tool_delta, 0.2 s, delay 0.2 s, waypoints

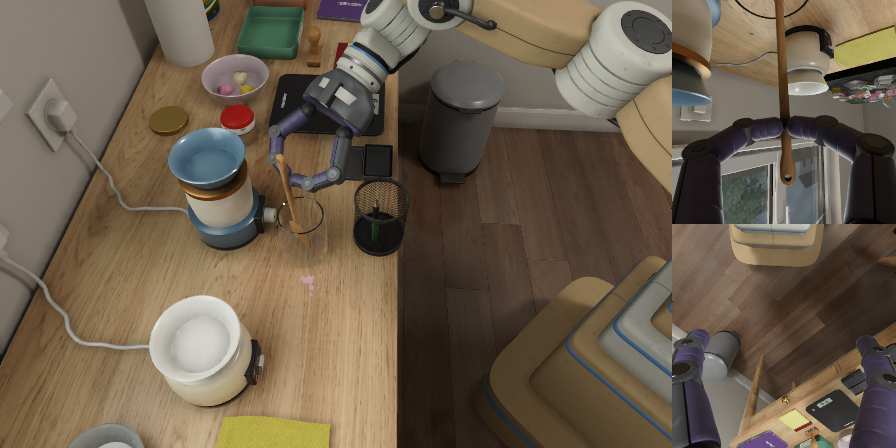R 470 332 515, 0 100 0, -76 0 -65, 126, tips 0 -74 146, 0 74 147. L -68 446 378, -58 56 -59, 73 3 -69, 2, tips 0 10 130, 0 -9 131. Camera 639, -1 82 57, 100 1 0

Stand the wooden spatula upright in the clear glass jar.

R500500500 L522504522500500500498t500490494i500514491
